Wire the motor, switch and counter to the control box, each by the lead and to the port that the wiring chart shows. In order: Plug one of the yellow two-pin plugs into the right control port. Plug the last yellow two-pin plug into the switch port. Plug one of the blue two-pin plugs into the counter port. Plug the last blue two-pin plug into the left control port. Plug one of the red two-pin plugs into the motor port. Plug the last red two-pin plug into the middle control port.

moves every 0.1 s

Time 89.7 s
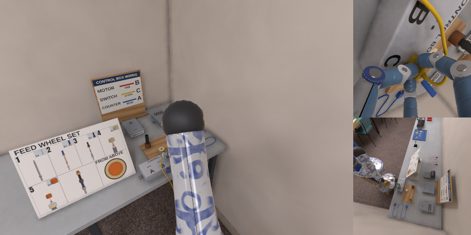C534 R494672405464575556459434563008t500500641i517506645m483506646e505557327 E467535

hold
R500497500
hold
hold
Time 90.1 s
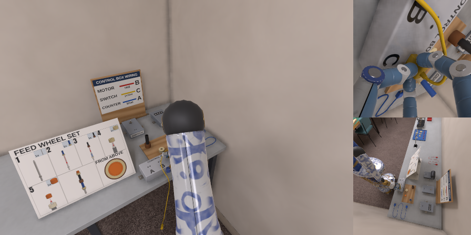C534 R493672405464575555459434563008t500499642i517505646m483505646e505557327 E467535

hold
hold
hold
hold
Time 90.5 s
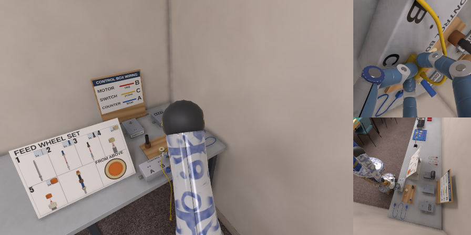C534 R493672405464575555459434563008t500499642i517505646m483505646e505557327 E467535

hold
hold
hold
hold
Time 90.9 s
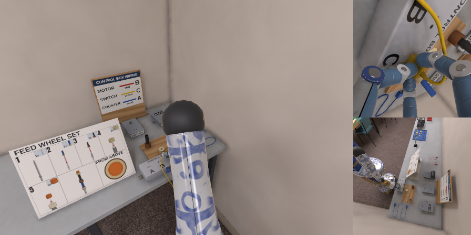C534 R493672405464575555459434563008t500499642i517505646m483505646e505557327 E467535

hold
hold
hold
hold
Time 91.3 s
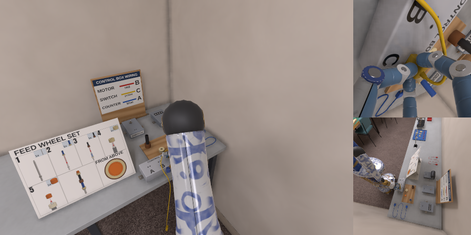C534 R493672405464575555459434563008t500499642i517505646m483505646e505557327 E467535

R500499500
R500501500i476490486m524490485
Rt500502498i482494491m518494490
Rt500487503i495501498m505501497
